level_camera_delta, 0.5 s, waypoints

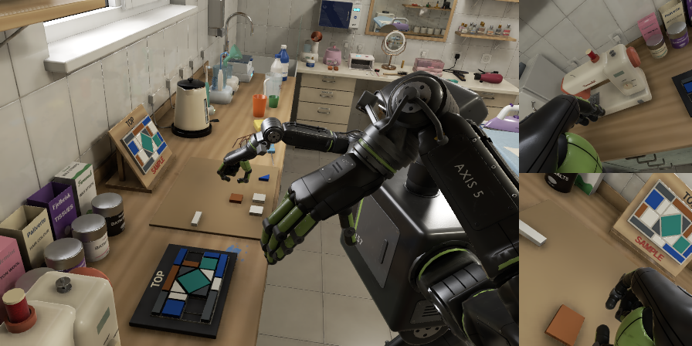R -37 672 1137, -3 100 -3, -99 -2 12, 11, tips 17 28 106, 18 65 107, 6 43 74, -10 40 66, -21 39 59. L 95 340 432, 0 100 0, 98 0 20, 96, tips 15 12 123, 21 -106 124, 4 -106 125, -13 -107 122, -28 -104 102. Base. Camera 725, 4 48 87, 100 -7 0

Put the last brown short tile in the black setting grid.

R535518674503500498499t500500499i500500500m500500500r500500500l499500500 L500500501 B500500500
